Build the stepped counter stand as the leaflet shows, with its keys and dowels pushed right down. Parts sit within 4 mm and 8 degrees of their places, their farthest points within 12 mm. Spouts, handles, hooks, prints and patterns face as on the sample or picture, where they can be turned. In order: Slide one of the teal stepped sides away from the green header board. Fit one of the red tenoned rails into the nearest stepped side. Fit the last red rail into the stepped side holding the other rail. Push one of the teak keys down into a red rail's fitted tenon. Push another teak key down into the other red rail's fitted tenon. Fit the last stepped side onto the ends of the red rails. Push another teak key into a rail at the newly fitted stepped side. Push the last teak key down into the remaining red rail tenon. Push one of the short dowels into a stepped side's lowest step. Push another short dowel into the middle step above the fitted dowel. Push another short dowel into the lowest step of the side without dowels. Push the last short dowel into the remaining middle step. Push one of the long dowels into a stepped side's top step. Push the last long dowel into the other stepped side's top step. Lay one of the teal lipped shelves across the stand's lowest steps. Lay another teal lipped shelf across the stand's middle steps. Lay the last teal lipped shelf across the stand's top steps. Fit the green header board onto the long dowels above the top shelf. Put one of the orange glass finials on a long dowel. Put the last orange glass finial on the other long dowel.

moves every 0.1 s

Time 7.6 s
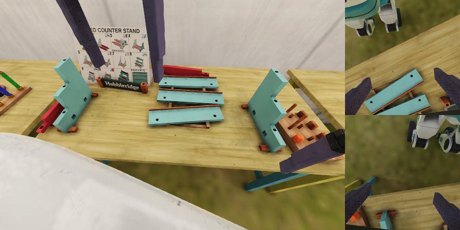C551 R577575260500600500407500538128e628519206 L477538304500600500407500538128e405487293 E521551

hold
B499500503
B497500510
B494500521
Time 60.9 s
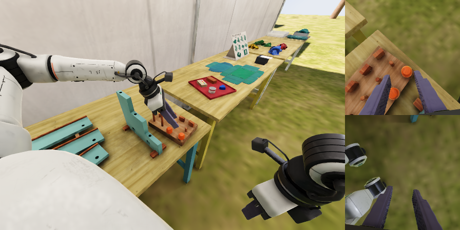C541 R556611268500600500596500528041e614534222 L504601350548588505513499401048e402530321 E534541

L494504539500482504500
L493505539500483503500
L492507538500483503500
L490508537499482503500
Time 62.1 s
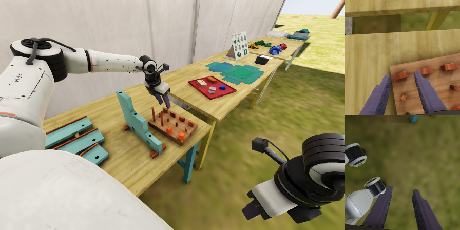C541 R556611268501600500596500528041e614534222 L491612394522594526576500436048e420529330 E534541

hold
hold
hold
L500504499500496500500
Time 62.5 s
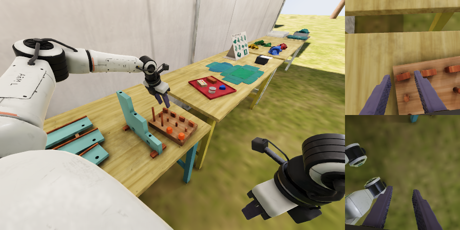C541 R556611268500600500596500528041e614534222 L490612395522594527577500436048e421529330 E534541

L500510497500493500500
L500518497500492500500e502508502
L500523497500492500500e503512503
L499523498500495500500
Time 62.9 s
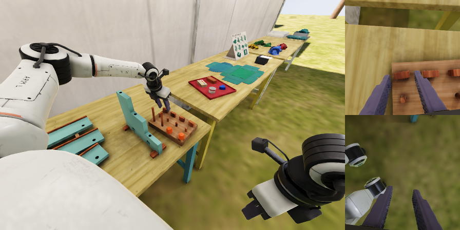C541 R556611268500600500596500528041e614534222 L490619394518594529584500446048e421532331 E534541

L500518500
L500511500
L500504500
hold
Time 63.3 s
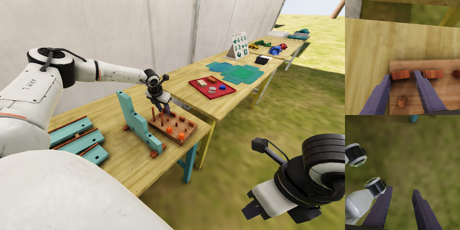C541 R556611268500600500596500528041e614534222 L490624394518594529585500447048e422534331 E534541

L500499500500500500460
L500499500500500500460
L500500500500500500460
hold
L500500500500500500467
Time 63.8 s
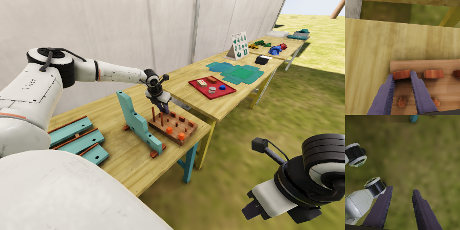C541 R556611268500600500596500528041e614534222 L490624394518594529585500447031e422534331 E534541

hold
hold
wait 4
L500491500
L500480499
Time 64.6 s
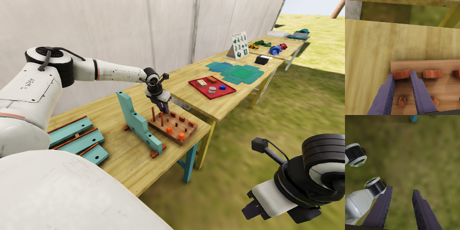C541 R556611268500600500596500528041e614534222 L490621394518594529585500447031e422534331 E534541

L500471498500502500500
L500468495500505500500
L499464487500510500500
L497462481500514500500
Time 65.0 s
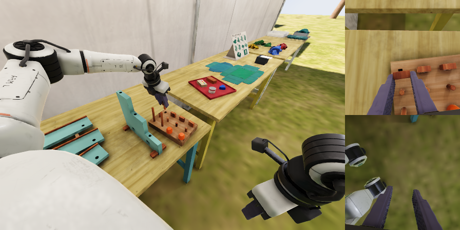C541 R556611268500600500596500528041e614534222 L490606390521594528578500438031e417530329 E534541

L496461476499516500500e479491488
L496462474499516500500e481491488
L496462472499516500500
L496463470499516500500
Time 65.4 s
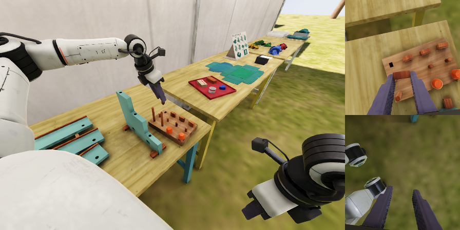C541 R556611268500600499596500528041e614534222 L488589378528594521561500421031e407527323 E534541

L496464470500516500500
L496466471500516501500
L497473476499513501500
L498482484499509500500
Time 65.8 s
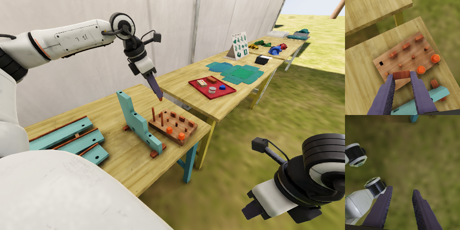C541 R556611268500600500596500528041e614534222 L486576367531594515543501410031e402526319 E534541

L500492492
hold
L500500500
hold
B499500501
